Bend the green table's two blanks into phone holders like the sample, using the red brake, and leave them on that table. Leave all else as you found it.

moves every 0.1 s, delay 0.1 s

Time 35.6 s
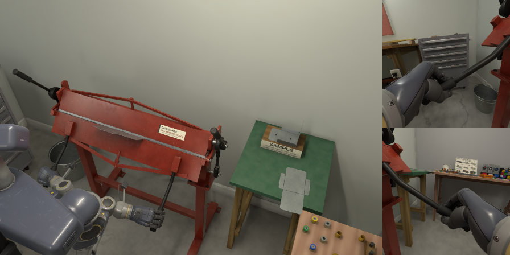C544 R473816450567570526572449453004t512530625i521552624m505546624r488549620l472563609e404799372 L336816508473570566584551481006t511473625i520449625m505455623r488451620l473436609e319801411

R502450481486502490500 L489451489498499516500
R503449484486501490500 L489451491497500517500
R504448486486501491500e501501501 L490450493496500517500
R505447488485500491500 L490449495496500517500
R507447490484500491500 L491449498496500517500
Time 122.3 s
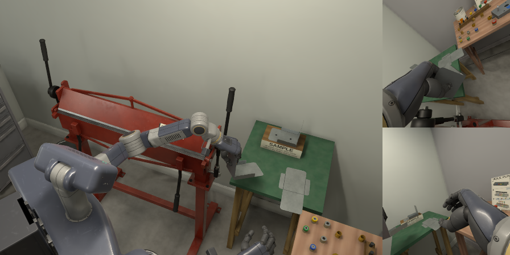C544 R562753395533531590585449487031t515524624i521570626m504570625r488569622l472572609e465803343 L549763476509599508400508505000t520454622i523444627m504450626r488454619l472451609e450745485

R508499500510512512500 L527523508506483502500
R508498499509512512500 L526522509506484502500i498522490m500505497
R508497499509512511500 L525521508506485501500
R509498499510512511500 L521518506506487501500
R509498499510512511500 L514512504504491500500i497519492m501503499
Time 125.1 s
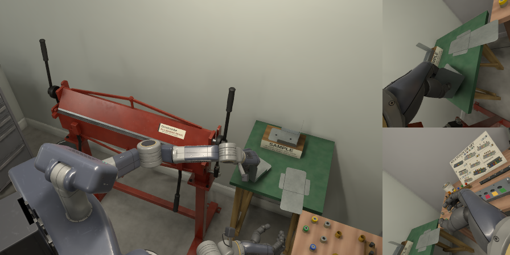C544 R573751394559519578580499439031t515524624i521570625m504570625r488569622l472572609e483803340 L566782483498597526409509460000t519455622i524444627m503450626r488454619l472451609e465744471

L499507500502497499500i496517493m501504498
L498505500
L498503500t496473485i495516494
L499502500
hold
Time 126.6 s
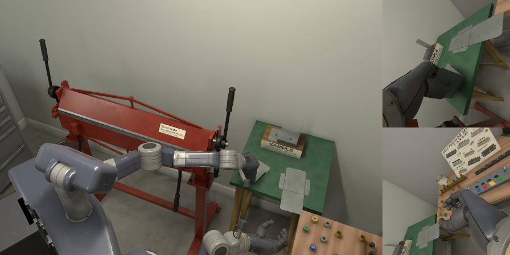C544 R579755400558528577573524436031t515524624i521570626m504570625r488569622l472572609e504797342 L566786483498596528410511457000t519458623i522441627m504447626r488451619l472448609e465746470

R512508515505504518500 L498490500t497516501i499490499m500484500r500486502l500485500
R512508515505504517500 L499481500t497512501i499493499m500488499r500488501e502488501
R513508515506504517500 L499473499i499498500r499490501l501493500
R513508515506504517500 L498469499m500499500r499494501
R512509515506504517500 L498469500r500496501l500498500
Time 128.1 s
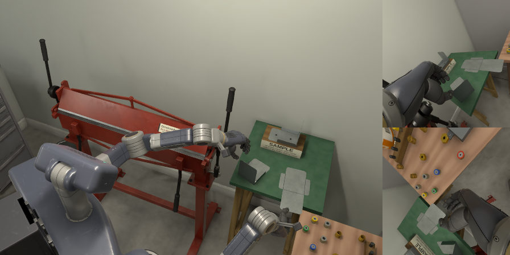C544 R596781427551526582514591462031t515524624i521570626m504570625r488569622l472572609e515789359 L554752481536593502419532451027t515474624i521432626m504431626r488431622l472429609e445749487

R503528516516508504500 L481483498489500485500e475521506
R503528515517508504500 L481483498489500485500
R503528515516507504500 L481484498489500485500
R503526514515507504500 L480485498489500486500
R502519510511506503500 L480487500489498486500
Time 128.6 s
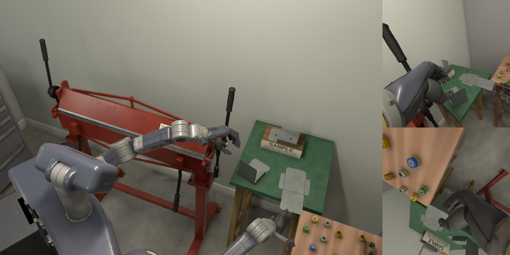C544 R599796436562506578502600491031t515524624i521570625m504570625r488569622l472572609e506794360 L545742479561578484430543443027t515474624i521432626m504431626r488431622l472429609e432762488

R500511507507503501500 L479490501489497487500
R500505502 L477493503490495488500
R500502500501500500500 L476495505491493488500
L474498507491492489500e480527483
L473500509491491490500e481526481
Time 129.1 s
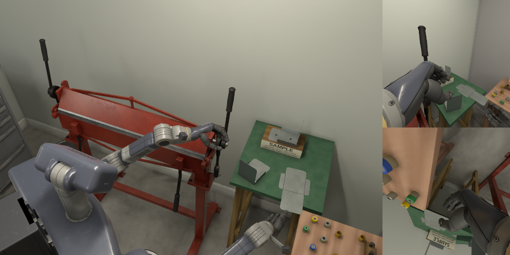C544 R600801438565500576500600500031t515524624i521570626m504570625r488569622l472572609e504795360 L533737481579557478447546428027t515474624i521432626m504431626r488431622l472429609e421777481

L472502511491489491500e483527477
L471505512491487491500e485527473
L470507514491486492500e486526470
L469509515492486493500
L469510516492485494500
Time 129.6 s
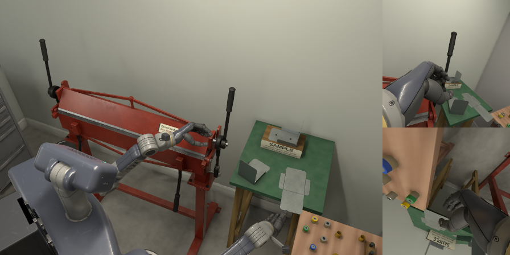C544 R600800438565500576500600500031t515524624i521570626m504570625r488569622l472572609e504795360 L518739489591539490474539412027t515474624i521432626m504431626r488431622l472429609e413792465

R499499499 L469510516491485494500
L469509516491485494500
L469509516491485494500
L469510515491485494500
L469510515491485494500
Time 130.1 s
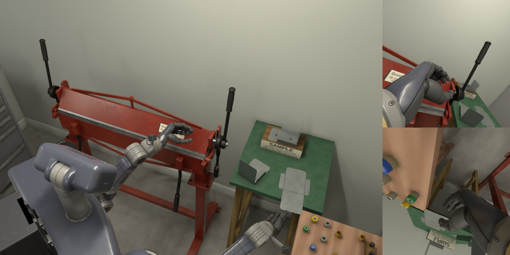C544 R600800438565500576500600500031t515524624i521570626m504570625r488569622l472572609e504795360 L501744499595528511504524403027t515474624i521432626m504431626r488431622l472429609e409800447

L469509516491485493500
L470509516491485493500
L471509515492485494500
L473508514492486495500
L479506511494490496500
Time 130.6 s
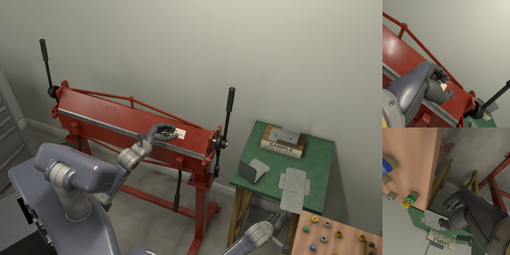C544 R600800438565500576500600500031t515524624i521570625m504570625r488569622l472572609e504795360 L484750508592520534534506406027t515474624i521432626m504431626r488431622l472429609e407803436

L487503506496494497500
L494501503
L498500500500499500500
hold
hold
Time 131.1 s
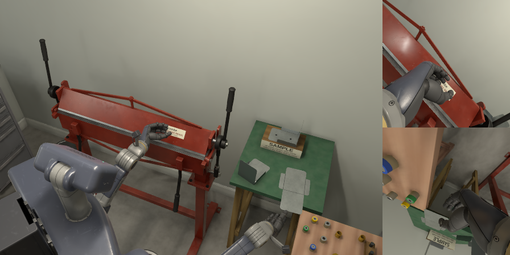C544 R600800438565500576500600500031t515524624i521570626m504570625r488569622l472572609e504795360 L479751511589519541542500409027t515474624i521432626m504431626r488431622l472429609e407803435

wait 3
L501500500
hold
hold
L499499499
hold
R500499501t500504500i500495500m500495500r500495500l500495500
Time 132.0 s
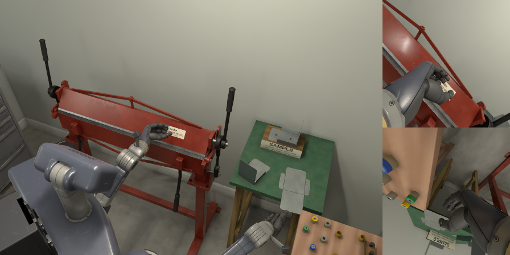C544 R600800438565500576500600500031t515524624i521570625m504570625r488569622l472572609e504795360 L480751511589519541541500409027t515474624i521432626m504431626r488431622l472429609e407803435

R502499502
R505499505t500504500i500494500m500495500r500495500l500495500
R507499509t500504500i500494500m500495500r500495500l500494500e511494504
R510499512t499504500i500494500m500495500r500495500l500494500
R512500513t499504500i500494500m500495500r500495500l500494500
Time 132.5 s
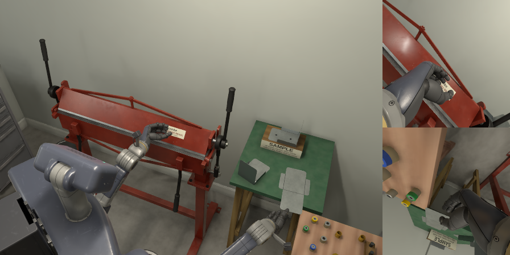C544 R603800442565500576500600500016t515530624i521561626m504561625r488561622l472563609e509792362 L480751511589519541542500409027t515474624i521432626m504431626r488431622l472429609e407803435

R511499514t500504500i500494500m500495500r500495500l500494500
R510499513t500504500i500494500m500495500r500495500l500494500
R508499510t500504500i500494500m500495500r500495500l501494500
R505499506t500504500i500495499m500494499r500494500
R503499503t500504500m500495500
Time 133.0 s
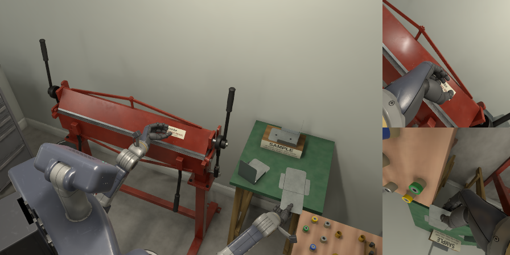C544 R609800448565500576500600500002t515536624i521553626m504553625r487553622l473554610e513788366 L480751511589519541541500409027t515474624i521432626m504431626r488431622l472429609e407803435

Rt500505500i500498499m500497500
Rt500502500m499500500l500499500
R499498499t501511496i499493498m500497498r500497499l500496500
R499498499501500499500t503522490i498487494m501493496r501496498
R499498499502501497500t504530485i498482492m501491495r501494497
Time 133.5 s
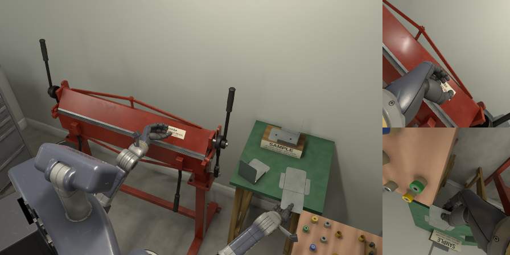C544 R609800449565499576501600500000t515540624i520551625m504551625r487551622l472550610e514788367 L480751511589519541541500409027t515474624i521432626m504431626r488431622l472429609e407803435

R499497498504501493500l501498499
R499496498507500489500i499482491m501491495r501496498
R498494495508500488500
R496489490507501490500e484511495
R493484485505501493500
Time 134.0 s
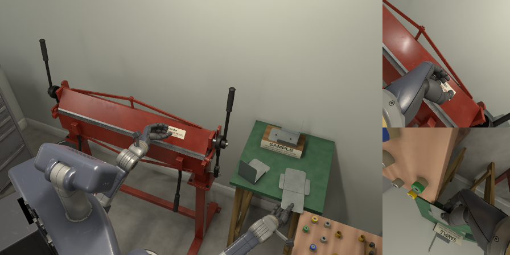C544 R608797446564480574518598511000t516540624i522550625m506550625r488549621l473548609e507793363 L480751511589519541541500409027t515474624i521432626m504431626r488431622l472429609e407803435

R490480481503499496500
R485476478503497499500
R478474478503494500500
R470473478504490499500
R464473480505487499500
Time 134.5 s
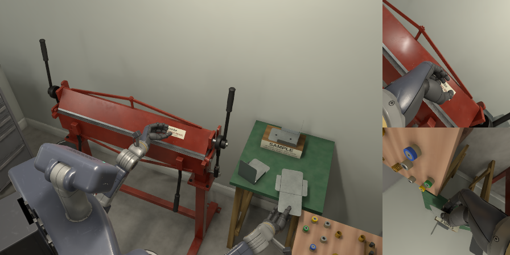C544 R598785435557475578519597517000t516540624i522550625m506550625r488550621l473548609e500798356 L480751511589519541541500409027t515474624i521432626m504431626r488431622l472429609e407803435

R460474482505485499500i497483492r500498499
R458477484505485499500
R457480486504484499500
R457483488503484499500
R457487491502483499500
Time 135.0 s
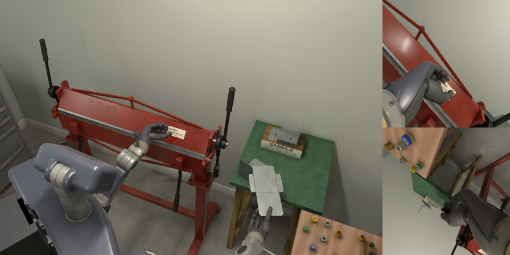C544 R575773427533469589514595528000t516540624i522550625m506551625r488550621l473548609e491802349 L480751511589519541541500409027t515474624i521432626m504431626r488431622l472429609e407803435

R456490493501483499500
R454492495500483499500
R453496498499482499500
R453499501498481499500
R453501502497481499500
